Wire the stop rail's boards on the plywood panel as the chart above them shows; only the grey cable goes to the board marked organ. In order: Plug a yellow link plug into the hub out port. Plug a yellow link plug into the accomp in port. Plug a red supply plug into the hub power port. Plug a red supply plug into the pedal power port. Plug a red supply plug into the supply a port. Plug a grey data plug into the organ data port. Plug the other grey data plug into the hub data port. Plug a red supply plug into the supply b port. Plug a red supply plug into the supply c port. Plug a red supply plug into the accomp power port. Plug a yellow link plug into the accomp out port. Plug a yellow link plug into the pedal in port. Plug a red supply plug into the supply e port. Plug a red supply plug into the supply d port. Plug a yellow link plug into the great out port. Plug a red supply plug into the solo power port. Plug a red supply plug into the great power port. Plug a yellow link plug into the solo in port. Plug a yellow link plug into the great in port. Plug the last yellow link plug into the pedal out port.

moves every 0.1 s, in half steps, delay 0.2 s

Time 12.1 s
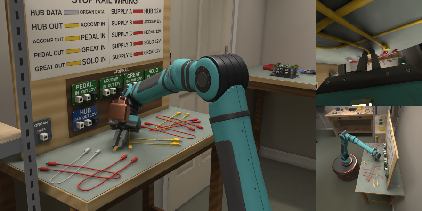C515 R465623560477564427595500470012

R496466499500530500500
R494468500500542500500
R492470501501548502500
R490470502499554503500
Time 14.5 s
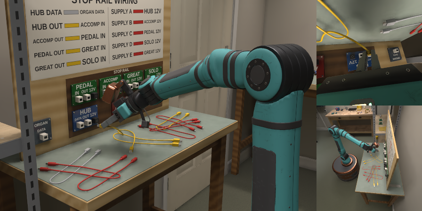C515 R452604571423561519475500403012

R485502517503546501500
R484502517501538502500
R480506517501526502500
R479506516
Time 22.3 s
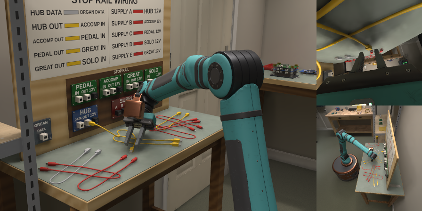C515 R478620558474564427594500467031

hold
hold
hold
R501498497500500500469
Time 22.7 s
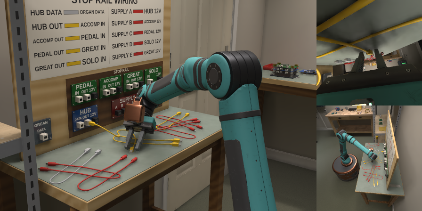C515 R479623558475564427595500468031

hold
hold
hold
R501494497
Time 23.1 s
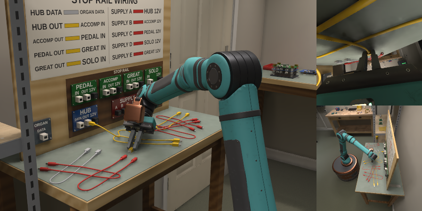C515 R479623558475564427595500468012

R499482498502504499500
R500468500502512499500
R498454501500524500500
R497448503500536500500
R495444504498546501500
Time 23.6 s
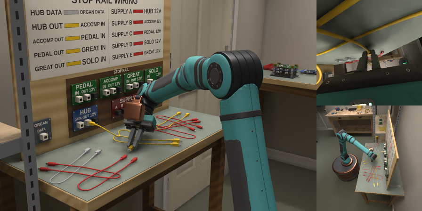C515 R478620558473564428594500465012

R493444508499550503500
R492442511499554503500
R491444515501554502500
R490444520500554500500
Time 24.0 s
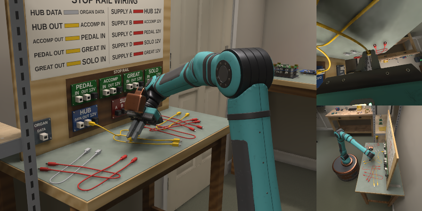C515 R478612559457564436583500444012

R489446525500554500500
R488448531500556503500
R486450533500556503500
R486452535500556503500
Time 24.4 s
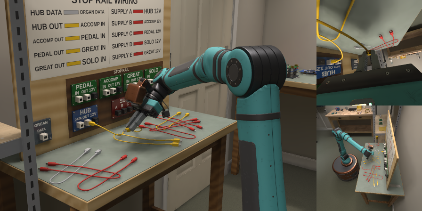C515 R476604563441564451564500423012

R485452538501554503500
R485452540501554503500
R485454542502554501500
R486456542500556500500
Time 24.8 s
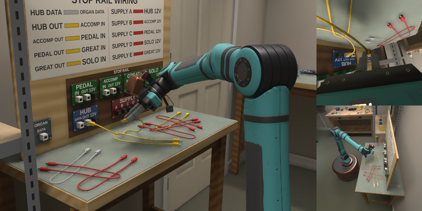C515 R474597568428563470539500408012

R487456544502556501500
R486458544502556502500
R485458546502554502500
R485458545502554502500
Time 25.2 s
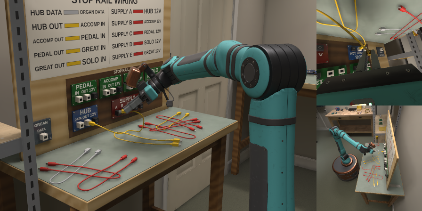C515 R471591575423563491511500401012

R484462548502554502500
R483464547502554502500
R483466549502556502500
R480470549502554502500
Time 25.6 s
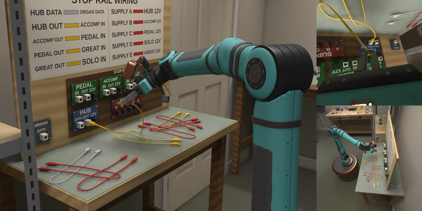C515 R469585583423562514482500402012

R477476549502554501500
R477482545503550501500
R476490542502544499500
R475498537502532499500
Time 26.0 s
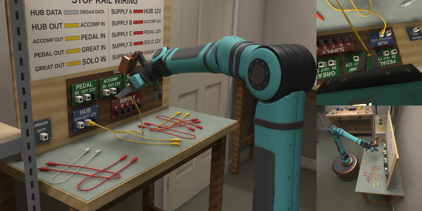C515 R466581591429561535455500411012

R476504529502520499500
R482504520
hold
R497498502501502502500
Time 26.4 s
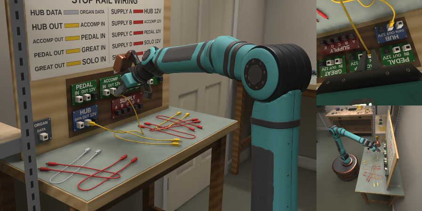C515 R462581597437562547440500420012

hold
hold
hold
R491496504
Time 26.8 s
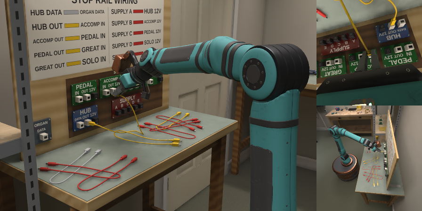C515 R461582598437561548439500421012

R483498511
R478498514
R478498514
R481498512
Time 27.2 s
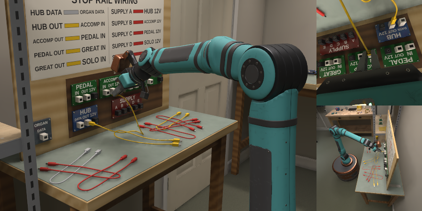C515 R460582599437561548439500421012

R485496509
R485496509
R485496509
R485498509501500502500
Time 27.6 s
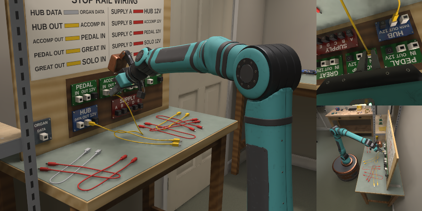C515 R457582601437561548439500421012

R484498509
R484498509
R484500509504502505500
hold
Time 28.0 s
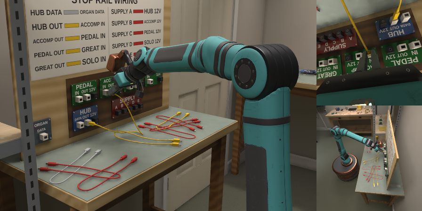C515 R455582603437561548439500420012

hold
R497498500501500502500
R504498495500500500500
R505498494
hold
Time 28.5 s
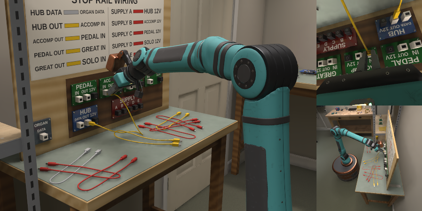C515 R455582603437561548439500421012

hold
hold
R502498493499500498514
hold
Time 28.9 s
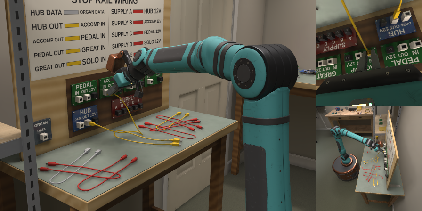C515 R455582603437561549439500421012

hold
R502496496
R507492490
R519484478
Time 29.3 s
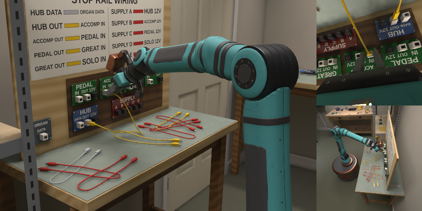C515 R455582602437561548439500421026

R533472454500496500500
R549464427500492500500
R546468399500486500500
R532482376500482500500
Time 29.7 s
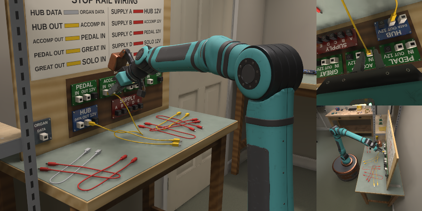C515 R458580599437561548440500420026

R503506367499480498500
R473526368499478498500
R448542372499478498500
R432552380499478498500
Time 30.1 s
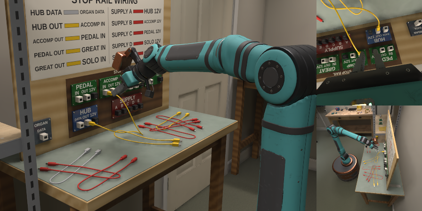C515 R462578581433561542447500415026

R424556382499478498500
R421560386499478498500
R419560386499476498500
R420558387497476499500
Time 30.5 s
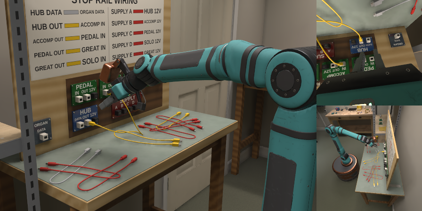C515 R452586563430562534457501410026

R420558388497476499500
R419560390497478499500
R416562394499478498500
R411564400499478498500
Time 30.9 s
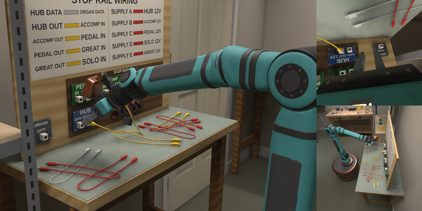C515 R439595546427563525468500405026

R410562414499478498500
R413558429499480498500
R425550450498484500500
R440538465498488500500
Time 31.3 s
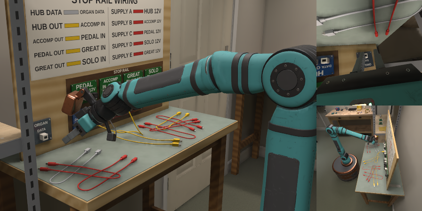C515 R426605531425564516479501402026

R460526479
hold
hold
R498500498
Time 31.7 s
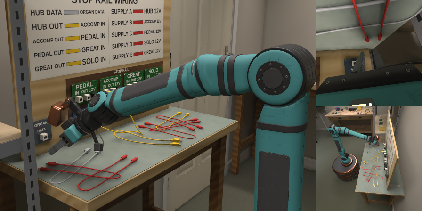C515 R416612526424564511485500401026

hold
hold
hold
hold
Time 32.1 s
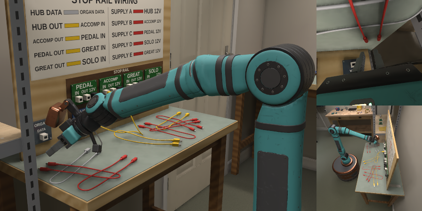C515 R416612525424564511486500401026

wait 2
R502512502
R504528501
R504546501500498500500
R504552501
R502544502
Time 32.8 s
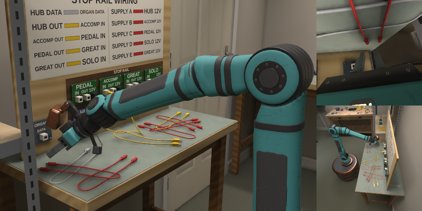C515 R416615526424564511486500401026

R502534500
hold
R502510498
hold
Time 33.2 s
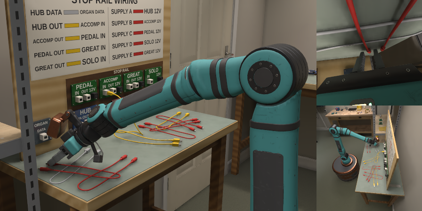C515 R416622526424564510486500401026

hold
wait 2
R502498500500500500474
hold
hold
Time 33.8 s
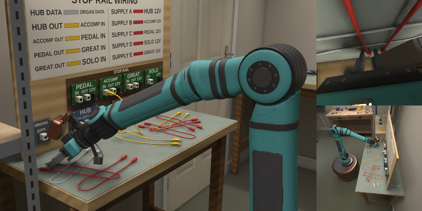C515 R416623526424564510486500401026

hold
R506488497
R513474494500502500500
R535456487500506500500
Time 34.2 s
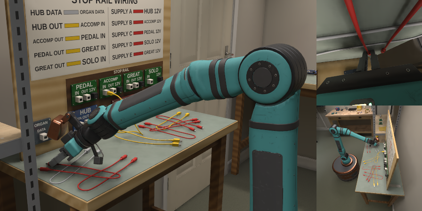C515 R416623526424564510486500401011

R564442479500512500500
R595434484502518500500
R615434499502522500500
R624444530500524500500
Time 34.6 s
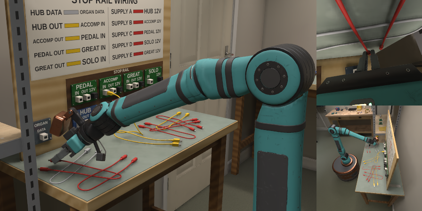C515 R420618525424564512484500401011

R618456564500526500500
R608468592500526500500
R599476613500526500500
R593480623501526497500
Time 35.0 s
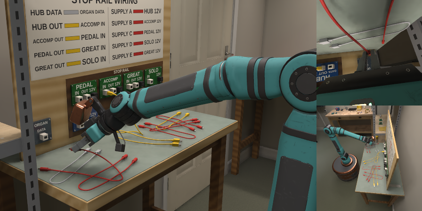C515 R438609527426564521473500404011

R589482629501526497500
R581484633502526499500
R570488640500526500500
R545494645500526500500
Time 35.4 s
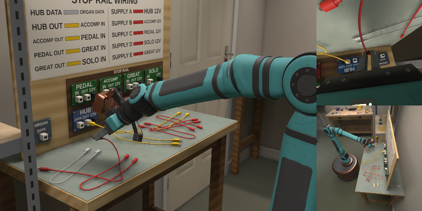C515 R452606545430564530460500408011

R513500647500526500500
R482504636502524499500
R461508617502522499500
R453510588502516499500
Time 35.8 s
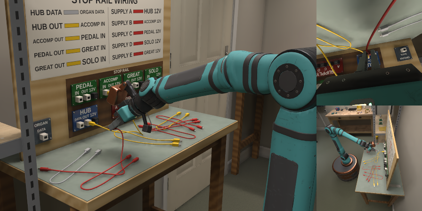C515 R460604566434565539448499414011

R456508562
R467506539
R481500522501502502500
hold
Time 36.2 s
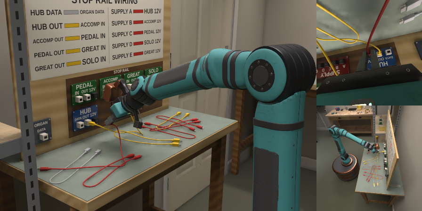C515 R454606582439565545440500420011

hold
hold
hold
hold
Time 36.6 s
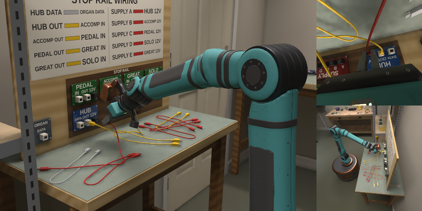C515 R452606585439564546439500420011

hold
R500498497
R499498496
hold
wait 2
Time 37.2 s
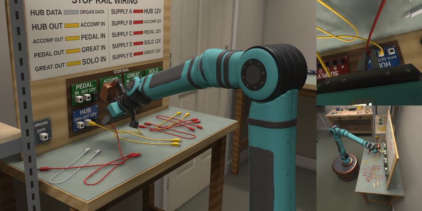C515 R452607585439564546439500420011

hold
R492498506
R482498513500502500500
R476498518
R477496515
R481496512
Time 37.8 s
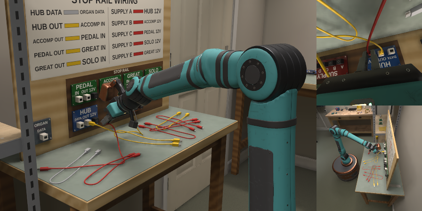C515 R451607586439565546439500420011

R486496508
R488496507
R488496507
R488496507
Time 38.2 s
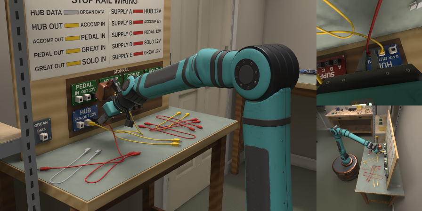C515 R447607588440565547439500421011

R489498509501500502500
R486498508502500503500
R486498508
R485500509504500505500
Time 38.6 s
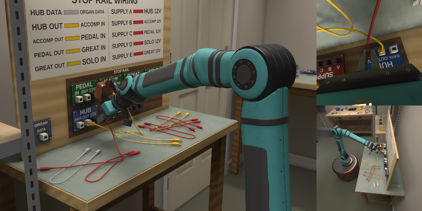C515 R446607590440565546439500421011

R486500508
hold
hold
R497498502501500502500
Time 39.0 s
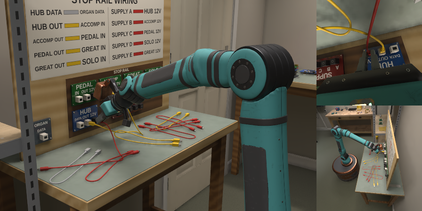C515 R445607590439564547439500421011

R503496498500500500500
R505496496
hold
hold
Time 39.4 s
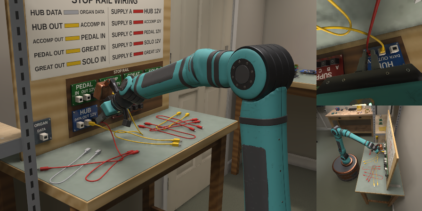C515 R445607590439564547439500421011

hold
hold
R502496496499500498513
hold
hold
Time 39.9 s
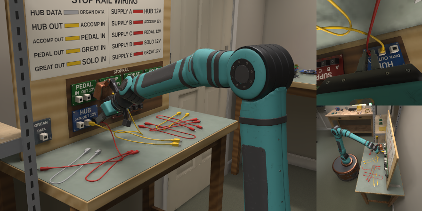C515 R445607590439564547439500421012

hold
R504498495
R516490485
R533482474503504500500
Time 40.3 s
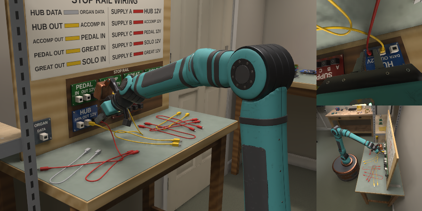C515 R445607590439565546439500421024

R547478466502516499500
R553480464500530500500
R553484467500540500500
R551486471500546500500
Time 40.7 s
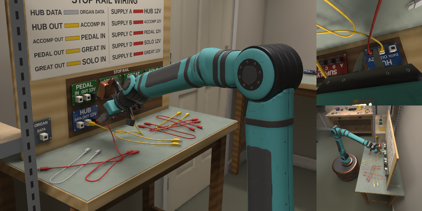C515 R450605587441565549436500423024

R551486472501546501500
R550488472501548501500
R552488470502550501500
R553490469501552498500
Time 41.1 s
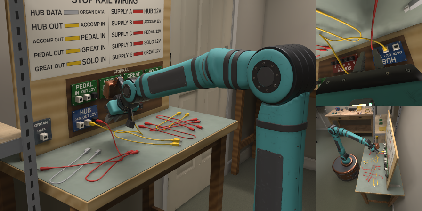C515 R458603582454565561420500440024

R553488467503554499500
R554488465503554499500
R553490462502554501500
R549490458502554501500
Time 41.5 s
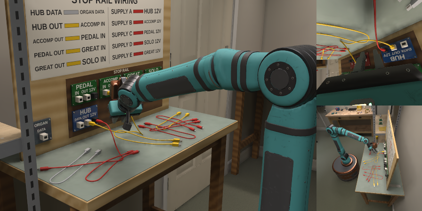C515 R466602577472565571407500464024

R544492452502554501500
R537496448500554500500
R527498445500554500500
R515502443500556500500
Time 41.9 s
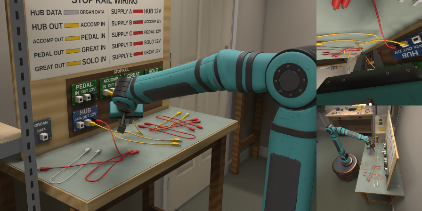C515 R473601571493564576400500491024

R507506440500556500500
R501512440500554498500
R500516441500554498500
R502522442500554498500
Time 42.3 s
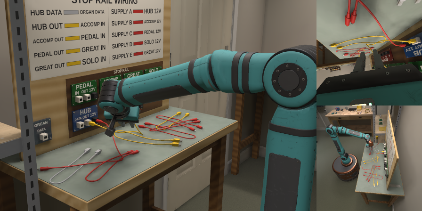C515 R476602562515564575402499520024

R504528446498552501500
R505530453498548501500
R508530461498540501500
R507528468499530498500
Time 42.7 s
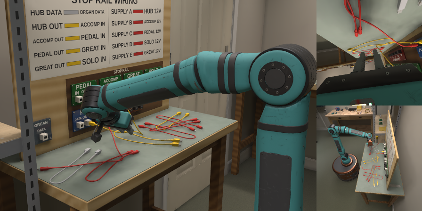C515 R476605554535564569411499546024

R508522476499520498500
R506514484
hold
hold
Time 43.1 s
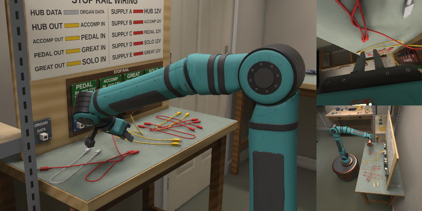C515 R477609549546564562420500560024

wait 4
R503498500
hold
hold
R509502506500504500495
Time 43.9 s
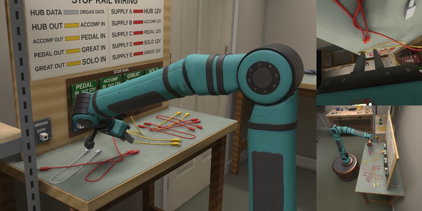C515 R477610549547564561420500561024

R516504508500510500500
R523506513500516500500
R524506511500520500500
R525506511500518500500
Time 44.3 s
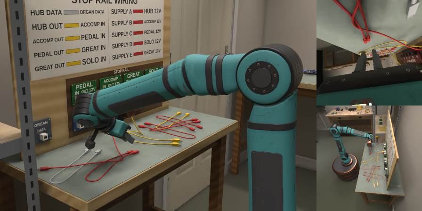C515 R478611550548564560422500563019

R522506510500514500500
hold
R510500504
R504498501500502500500
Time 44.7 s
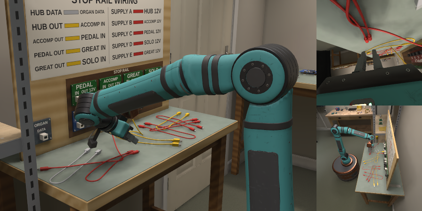C515 R482612552553564555428500569019

hold
hold
R508502506
R516508513
R525514523
